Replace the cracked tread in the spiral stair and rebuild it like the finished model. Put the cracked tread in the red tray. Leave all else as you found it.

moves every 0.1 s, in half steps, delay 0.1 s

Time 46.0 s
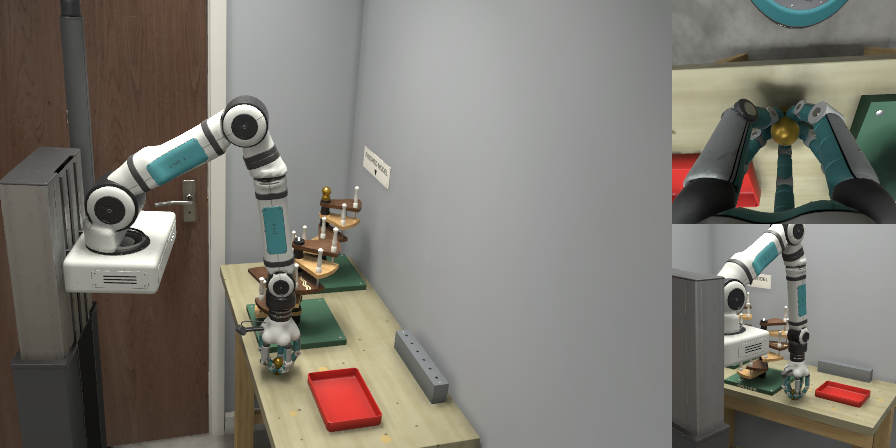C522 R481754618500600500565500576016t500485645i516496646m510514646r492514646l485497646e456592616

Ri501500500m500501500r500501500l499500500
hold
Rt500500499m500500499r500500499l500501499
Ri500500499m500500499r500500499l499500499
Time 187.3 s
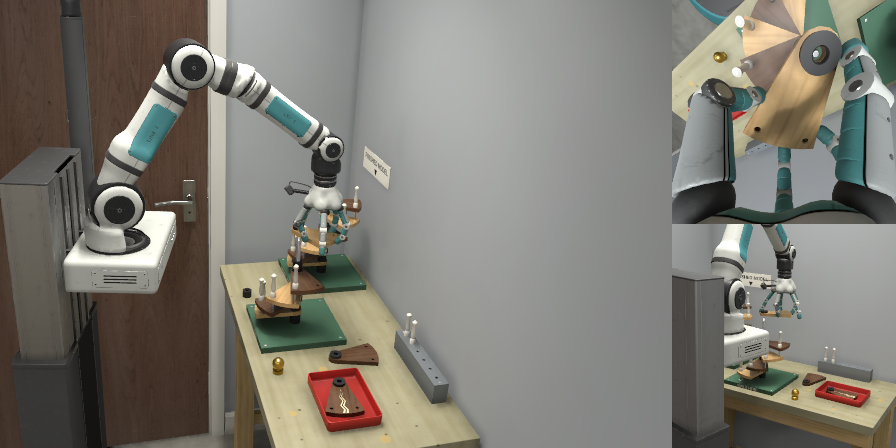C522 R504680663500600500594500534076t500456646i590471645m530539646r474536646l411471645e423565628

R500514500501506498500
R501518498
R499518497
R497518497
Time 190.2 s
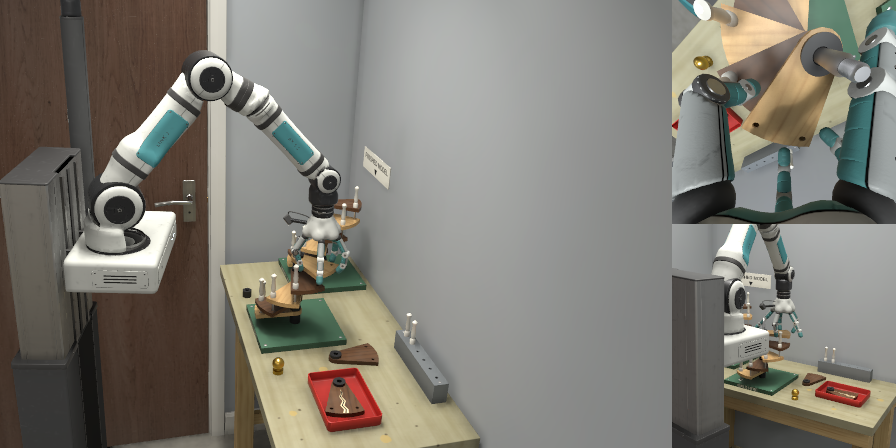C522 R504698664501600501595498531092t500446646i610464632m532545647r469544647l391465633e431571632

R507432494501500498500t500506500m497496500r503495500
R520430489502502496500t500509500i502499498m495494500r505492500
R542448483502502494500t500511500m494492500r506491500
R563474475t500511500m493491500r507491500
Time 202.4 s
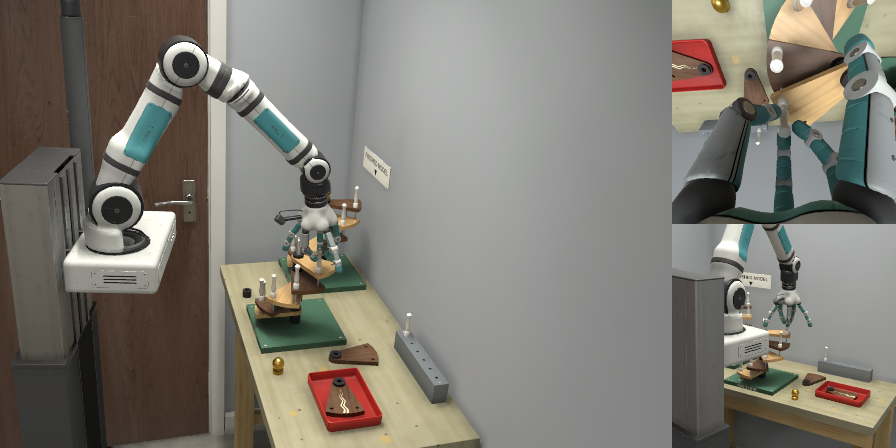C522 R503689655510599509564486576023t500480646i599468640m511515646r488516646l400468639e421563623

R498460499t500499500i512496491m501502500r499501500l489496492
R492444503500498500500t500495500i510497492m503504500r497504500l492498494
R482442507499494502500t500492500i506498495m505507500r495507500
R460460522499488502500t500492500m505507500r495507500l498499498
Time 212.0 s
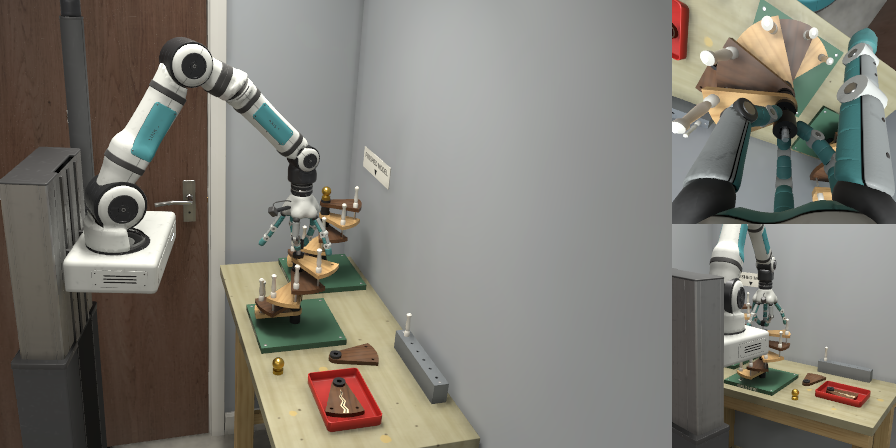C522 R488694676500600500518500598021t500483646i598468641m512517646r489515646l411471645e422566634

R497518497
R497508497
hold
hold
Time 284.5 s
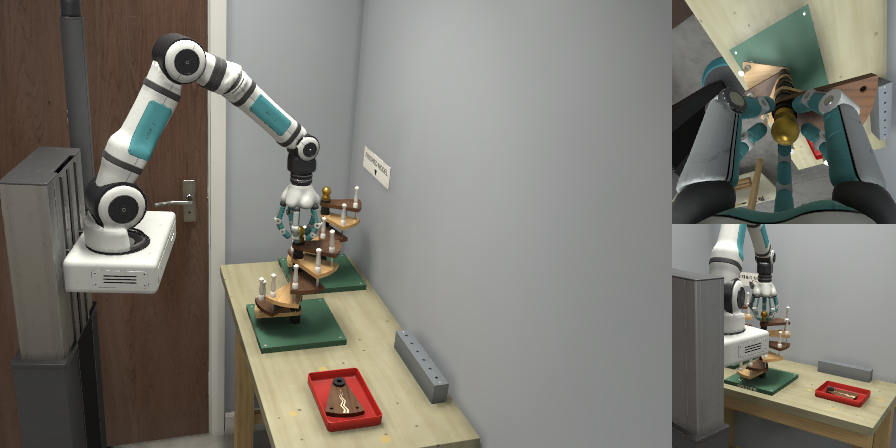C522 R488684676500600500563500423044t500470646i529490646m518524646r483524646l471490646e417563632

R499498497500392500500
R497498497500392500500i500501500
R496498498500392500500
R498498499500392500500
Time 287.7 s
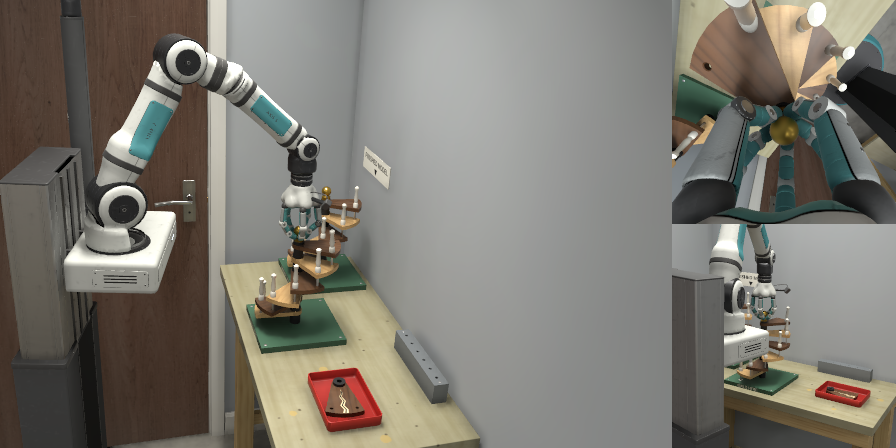C522 R488685677500600500401500512016t500483644i516492644m513511643r494514643l484499644e417563632

hold
Ri469516472m475477473r512472476l536501472
hold
Rt500524483i469517472r512471476l536499471
Ri469518472m474478473r511471476l536498471
hold
Rl537497471
hold
Ri470519472m473479473r511471476l537496471
hold
Rt501524483i470520472m472479473l537495471
R499494497500514500500
R499494497500530500500t501524483i470520472m472480473r511471476l538494470
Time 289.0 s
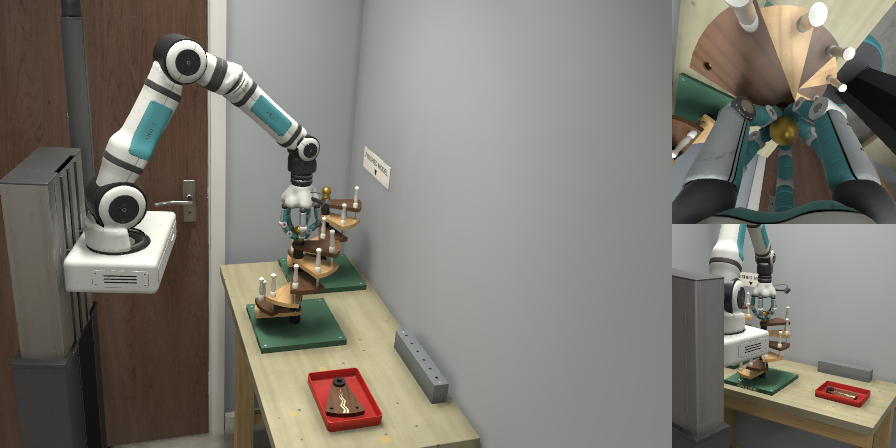C522 R488685677500600500401500512016t500483644i516492644m513511643r493513643l484498644e417563632

R497494497501540498500
R497494497501544498500t501523483i471521472m470481472r510470475l538492470
R498494495500544500500t501523483i471523472m469481472r508469475l536496471
R497494497500544500500t501523483i472524472r508467474l534502471
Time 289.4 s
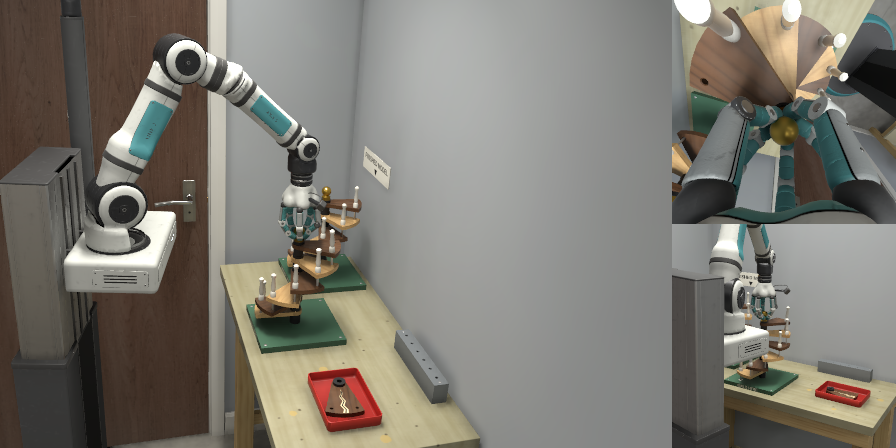C522 R488685677500600500407500537017t500483643i515491644m514510643r495515643l488488643e417563632

R497494497500536500500t501522484i473525473r507465473l533510471
R495494496500526500500t501522484m468482472r505464473
R494494498500520500500t502522485i474527473r503463474
R494494498498518499500t500522484i470516472m476476473r513469473l530517472
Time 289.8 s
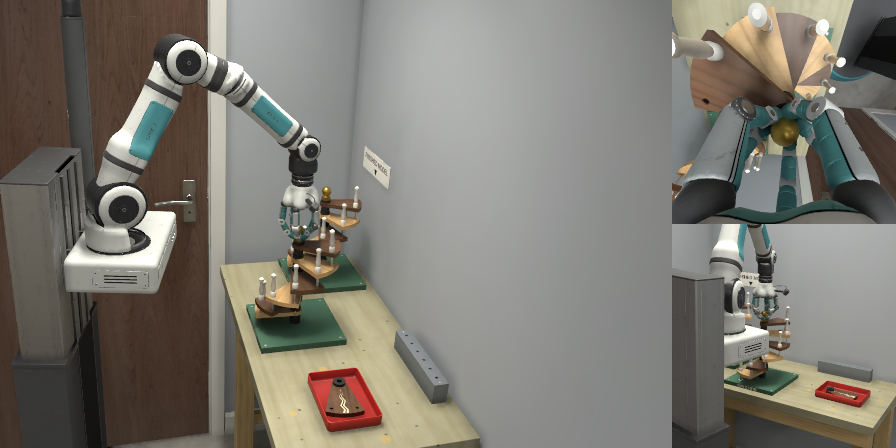C522 R488685676500600501417499555017t500484643i513489644m514510643r497517643l487490644e417563632

R494494498498518499500
R494494498498518499500
R494494498498524499500
R494494498498532499500
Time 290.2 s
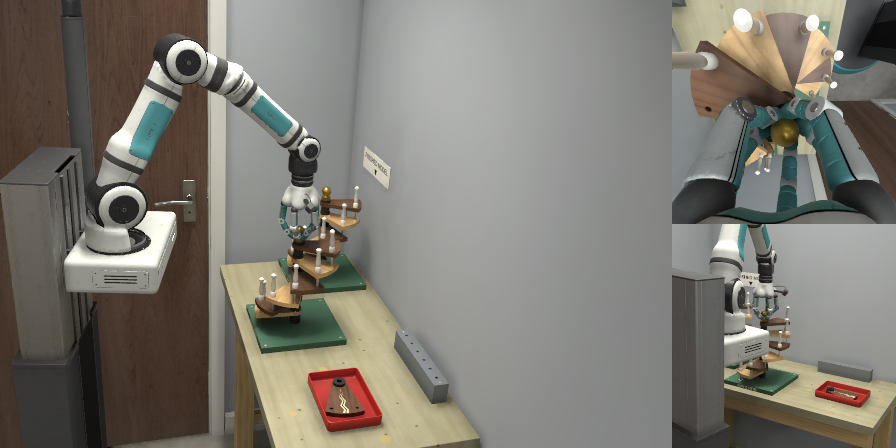C522 R488685676500600501424499565018t500484643i513488643m515509643r499518643l486492644e417563632

R494494498498538499500
R494494499498540499500
R494494499498540499500i472518473r509468474l532511472
R492494499500540500500
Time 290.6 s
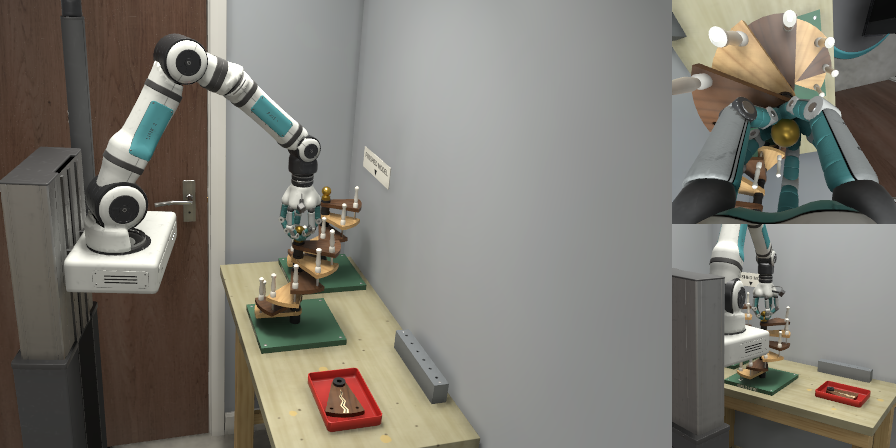C522 R489685676500600500445500583019t500485643i511486643m518507643r503519642l486496643e417563632

R492492499500540500500
R492492499500540500500i473520474m471481474r504468476l531507473
R491492501500540500500i474520475r503467477l532504474
R491492501500540500500m469483475r501467478l532502474
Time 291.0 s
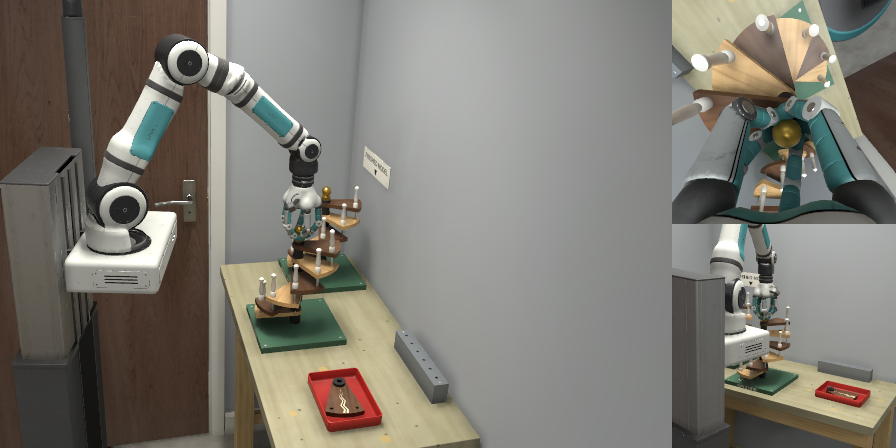C522 R489685676500600500471500596020t500486642i509486642m519504642r508519640l486500642e417563632

R491492501500540500500t500520486i475520475m471483475r501468478l532503474
R491492501502540501500
R490490502502540501500
R490490502501542503500i475520476r498470480
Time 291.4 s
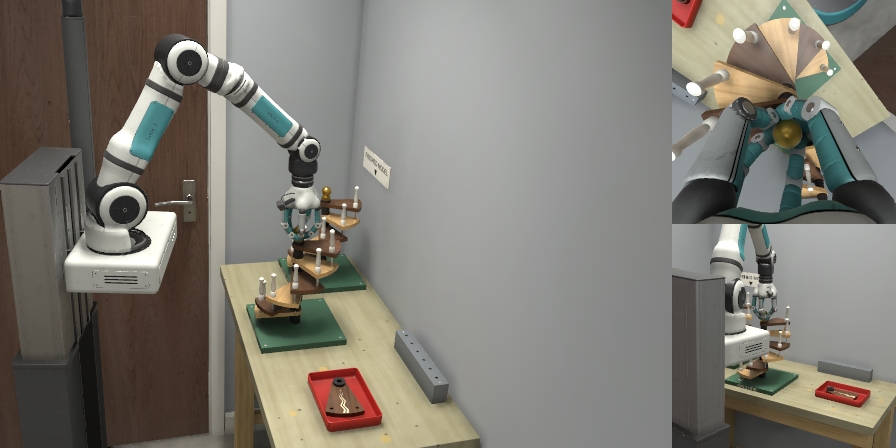C522 R489685676501600500499500600020t500487642i509485641m520501641r512517638l486504642e417563632

R490490504501542503500l532498475
R490490504504542502500m470487477l531497476
R491488505504542502500m471489479l532495476
R491488505504540502500r495471482
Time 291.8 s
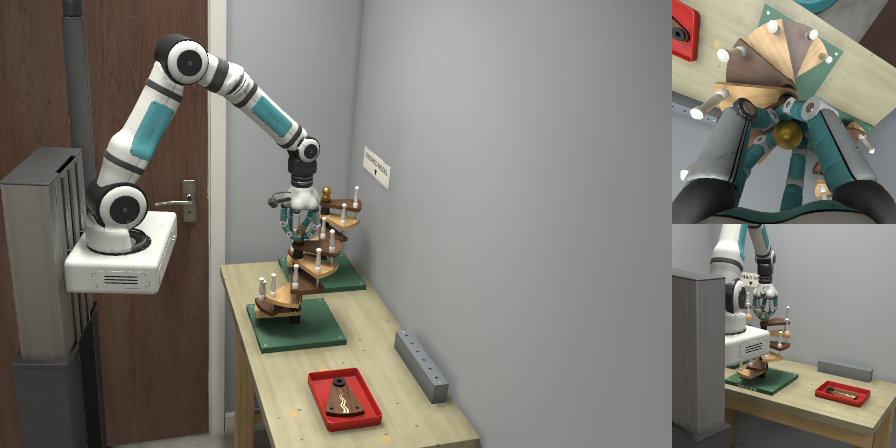C522 R489686675502600498528501596019t500488641i508486641m518497639r514516637l486509641e417563632

R493488506506540502500l532492476
R495488507506542502500r494472483
R498488506506542502500i476518477m475491481l534489476
R498486506507542503500l533487476
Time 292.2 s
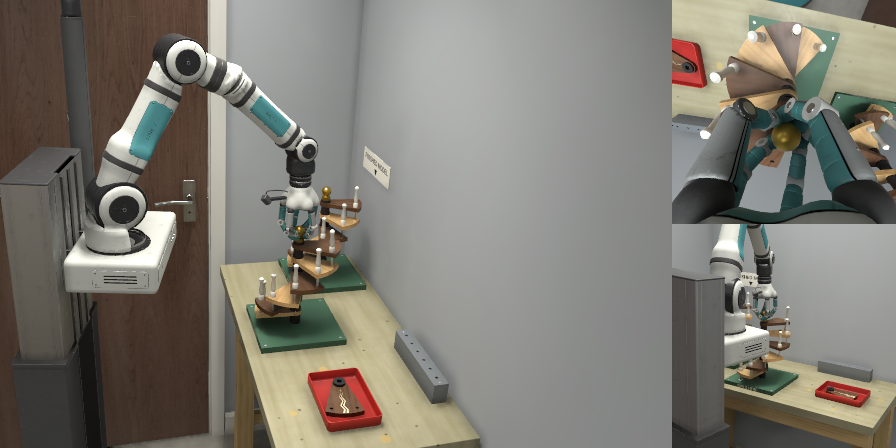C522 R488686676502600497556501583017t500488641i508487641m516496638r515515636l486513640e417563632

R500486504507542503500
R500486504506542502500t500519487i475519476m475491481r495472483l536485476
R500486504506542501500l535484477
R501486503506542501500l534482477
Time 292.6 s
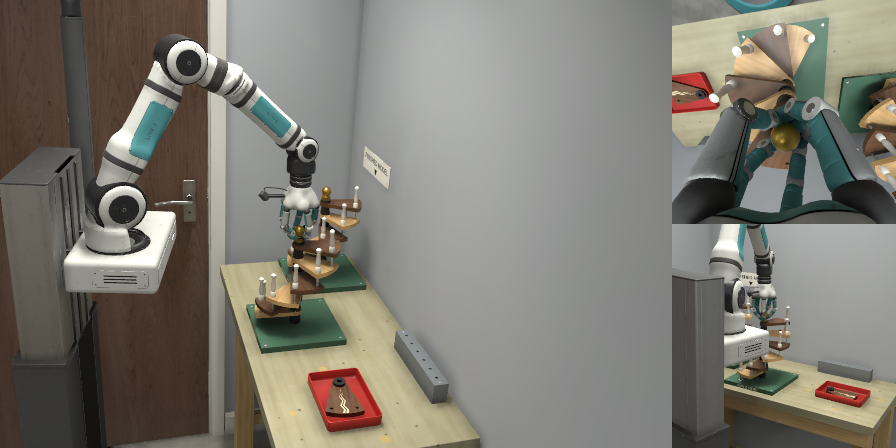C522 R487686676500600498578501563017t500488641i508487641m515495638r515514636l487515640e417564632

R501486503504544500500l534480477
R501486503505544498500l532484477
R502488501505532498500i475519477m475491482l532483478
R503488497i474519476r495473483l533483477
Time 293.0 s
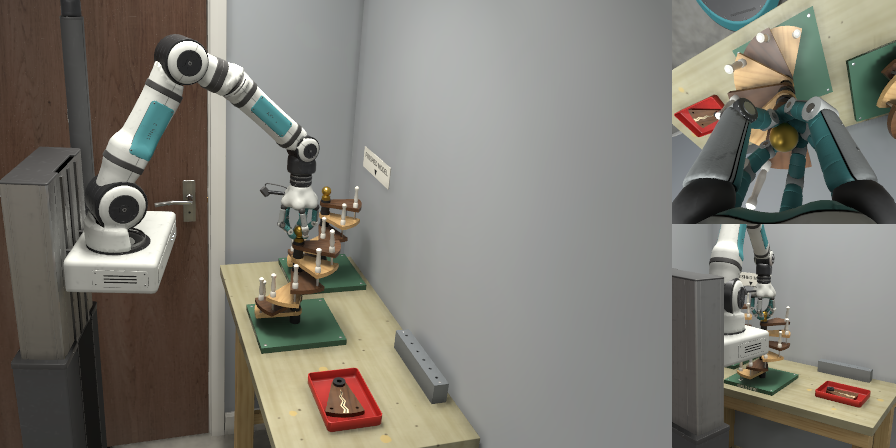C522 R487686677499600498591502542016t500488641i508487641m515495637r515513636l488517639e418564633

R503488497505506498500
Rt500520486
hold
R503488497503512497500l531483478
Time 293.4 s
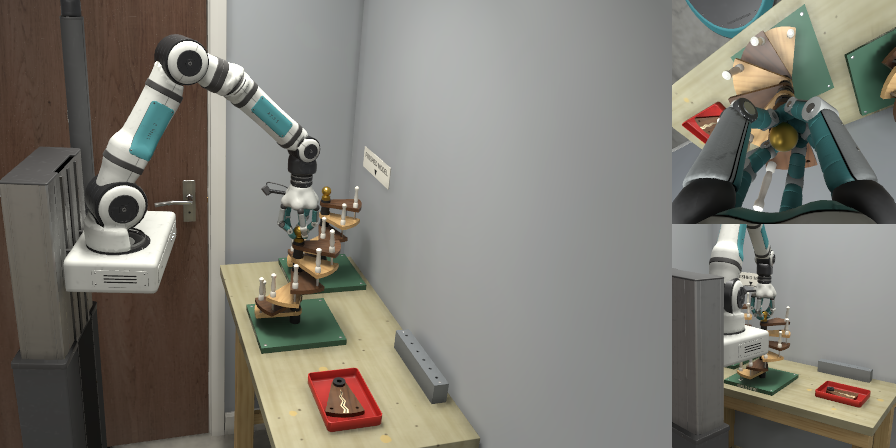C522 R487686677499600498592502539016t500488641i509486641m515495637r515514636l489517639e418564633

R503488497503528497500
R502488496504540495500
R502486496502542494500l530482479
R502486496502542494500r496473483l529481480
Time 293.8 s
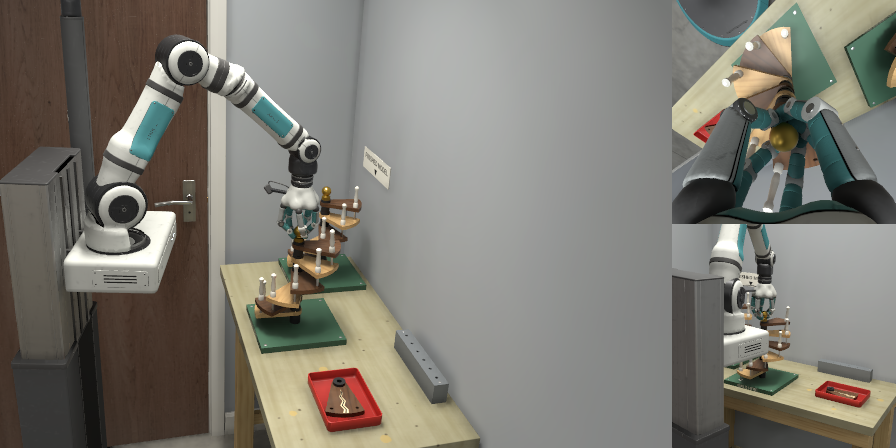C522 R487686677498600499598502520016t500487641i508486641m514495637r514513636l491518637e418564632

R502486496502542494500l529480481
R502486496502536494500
R502486496502526494500l528478483
R497498497501494498500
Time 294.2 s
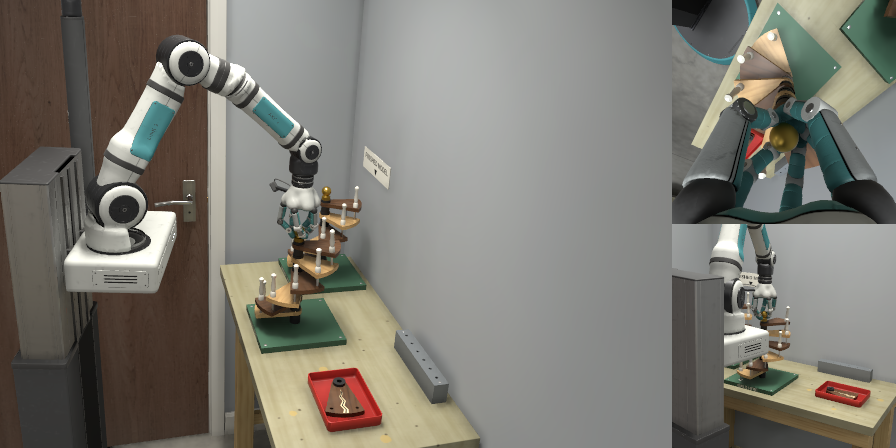C522 R487686677497600499600503496016t500487642i508486641m514495637r515513636l493520636e419564633

Rl527479481
R497496497500498496500
hold
hold
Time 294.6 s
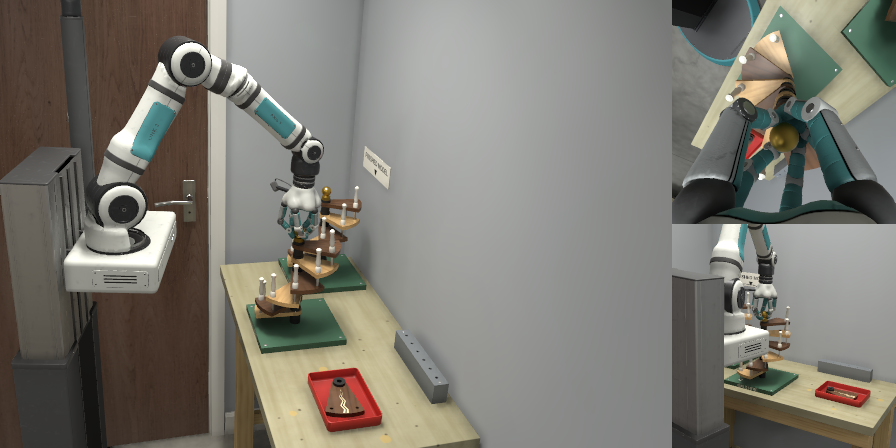C522 R487686677495600499600505501016t500487642i509486642m515495638r514513636l493519636e420565633

hold
R497496497501516494500
R497496497501532494500
R497496497499540493500
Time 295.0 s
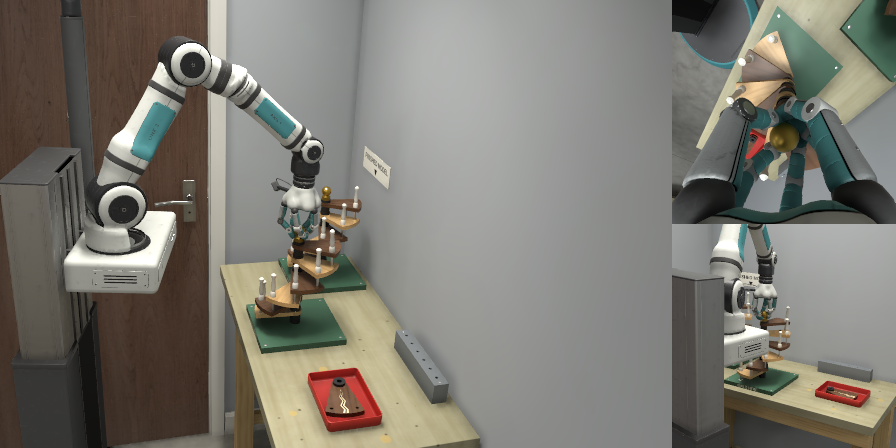C522 R487686677495600499599505491016t500487641i509486642m515495637r515513636l494520636e419565633

R496496498498542495500
R498496499499542493500m475492481l525479483
R498496499499542493500
R498496499499534493500
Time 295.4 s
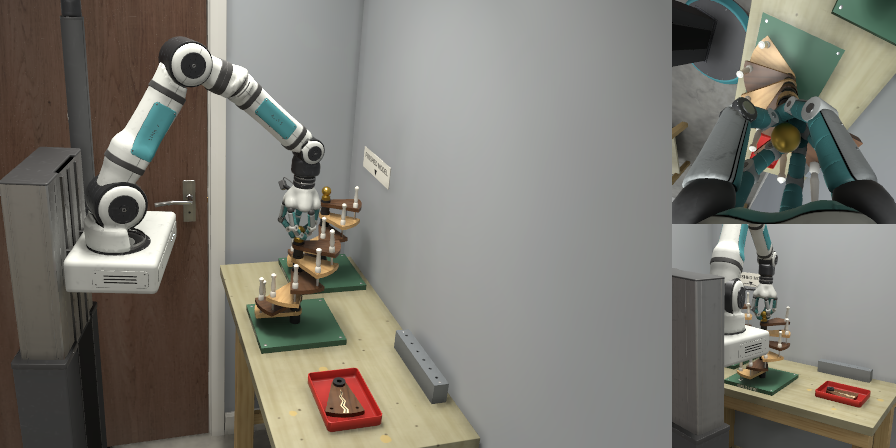C522 R488686677494600500592506462015t500487641i509486642m514495637r514513636l493520636e420565633

R495496496497522492500t500520487i475519476m476492483r495475485l525479484
R495494496497516492500
R495494496497516492500
R495494496498516495500
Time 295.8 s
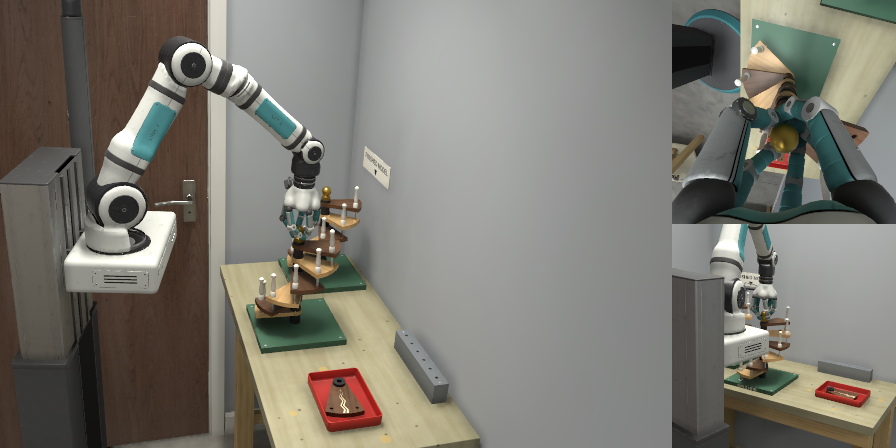C522 R488686677495600500588505453015t500487642i509486642m514495637r514513636l493520636e420565633

R495494496496518494500
R495494496496526494500
R495494496496534494500
R493494495496540494500
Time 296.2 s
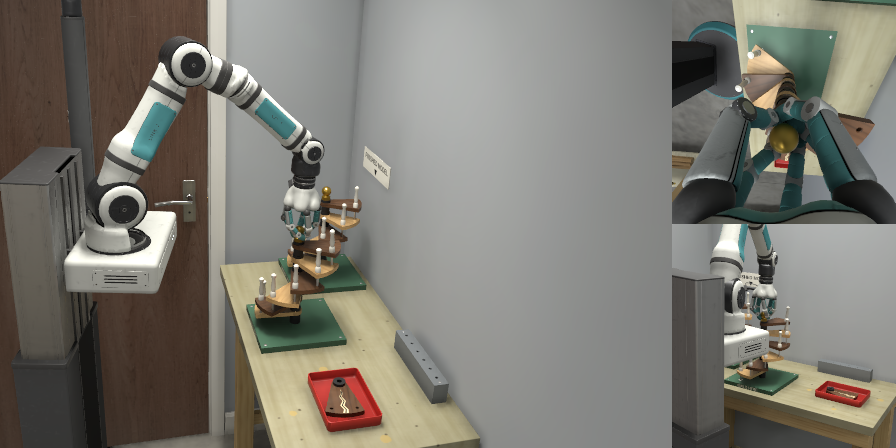C522 R488686677495600501577505437015t500487642i508485641m514494637r514513636l494520635e420565633

R493494495496540494500
R495494496493532495500
R495494496493524495500
R495494496495518496500
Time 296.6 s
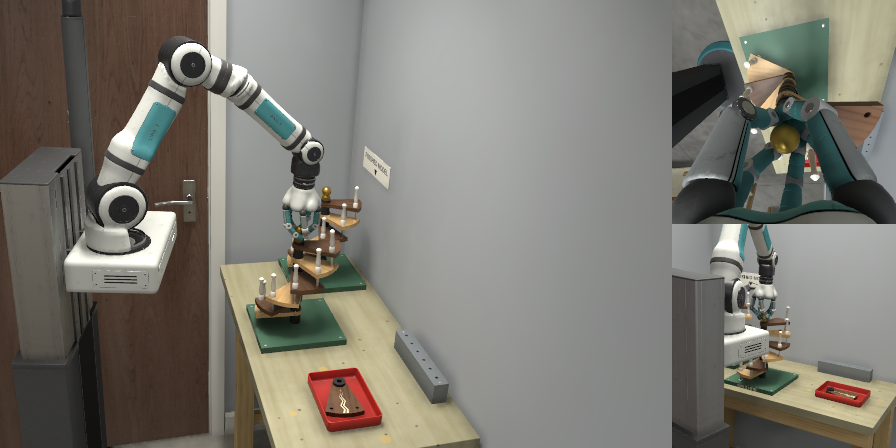C522 R488686677495600501565504424016t500486642i508485641m514494637r514513636l494520636e419565633

R495494496495518496500
R495494496493518495500t500521485i474520475m476493482r495473483l526479483
R495494496494518493500
R496494494494516493500
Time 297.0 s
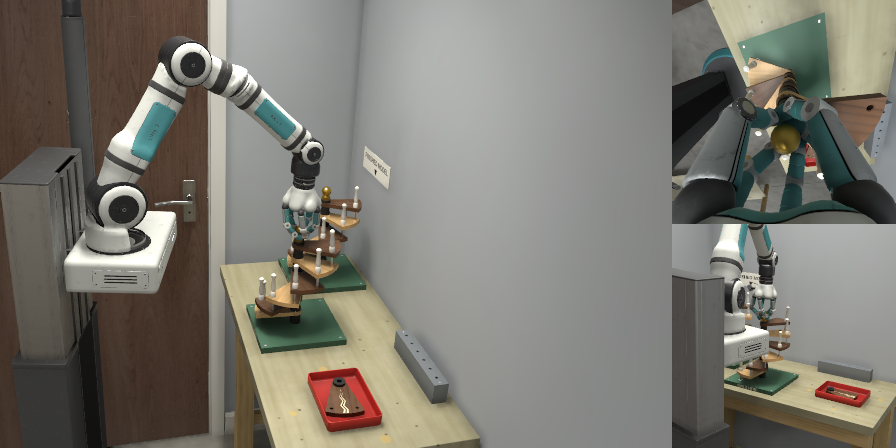C522 R488687677495600501558504419017t500486642i508485641m514494637r515513636l494520635e419564633

R496492494495516496500
R496492494495518496500t500522485r494473484l525479484
R495492496493518495500
R495492496493518495500l524479485
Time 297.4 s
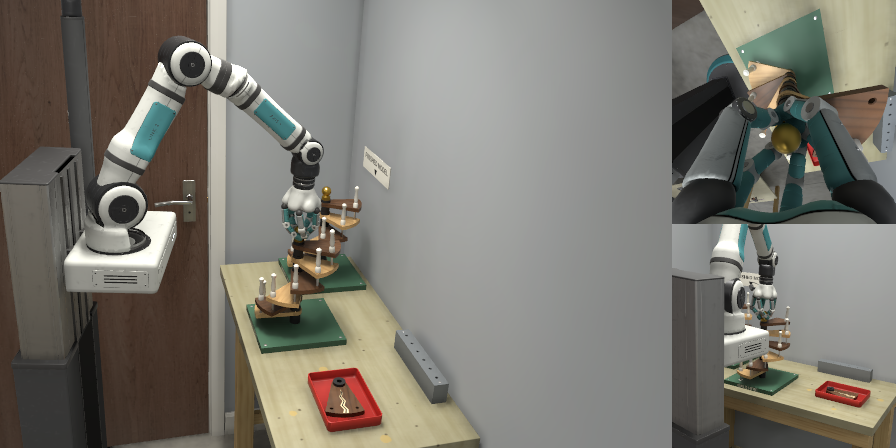C522 R487687677495600502551504414017t500486642i509485642m515494637r516513636l495520635e419564632

R498492495493518495500t500521486r494473484l524479484
R498492495493518495500
R498492495493518495500
R498492495493518495500t500522485
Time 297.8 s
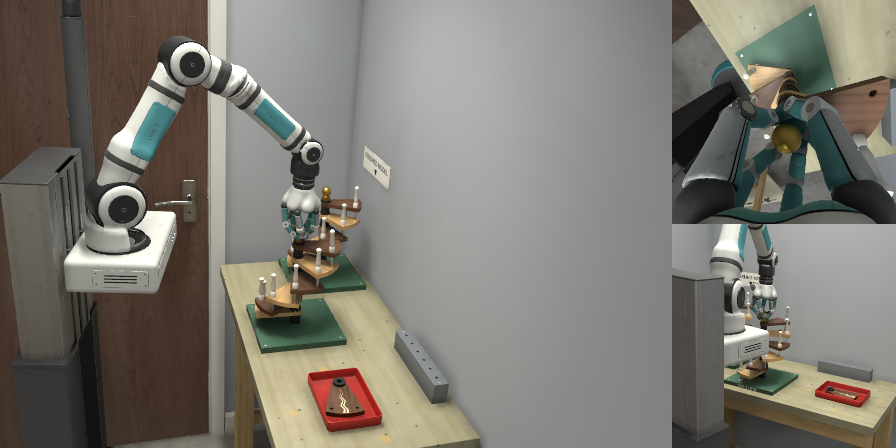C522 R488687677495600502542504409018t500486642i509485642m515494637r516513635l495520635e419564632

R496492494493518495500
R495492496493518497500
R493492495494518498500
R493492495494526498500
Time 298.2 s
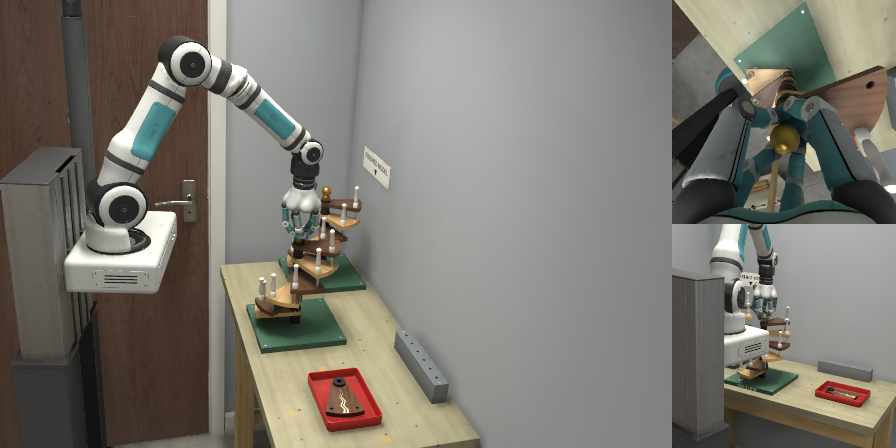C522 R488687677496600502532503405017t500485643i509485642m515494637r515512635l495520635e419564632

R493492495493536497500
R493492495492540499500
R493492495494540499500
R493490495494540499500
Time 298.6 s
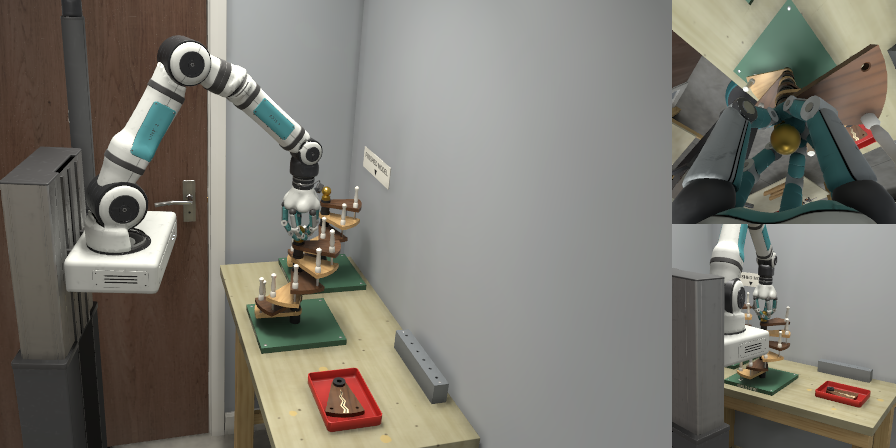C522 R488687677497600501508501400017t500486643i508484642m514493636r515512635l495520635e419564632

R492490494494540499500m476494483
R492490494494532499500
R492490494494524499500
R492490494494520499500
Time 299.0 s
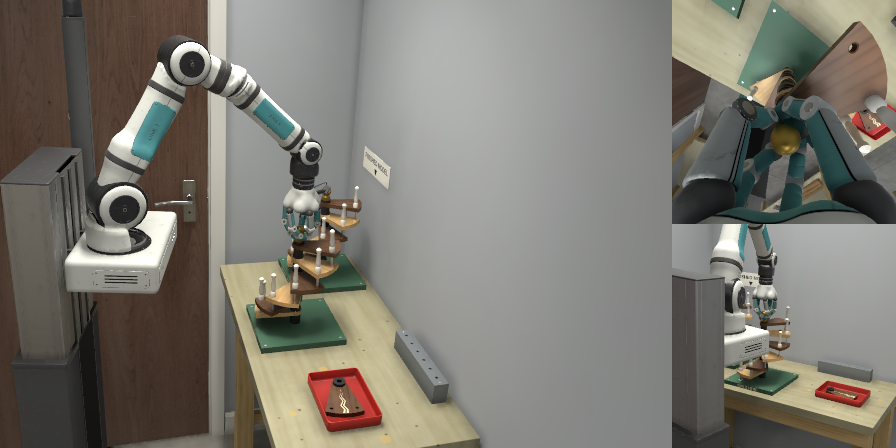C522 R488687677498600502487501401018t500485643i508483642m515492636r515512635l496520634e419564632

R492490494493518501500
R497498497500496500500
hold
hold
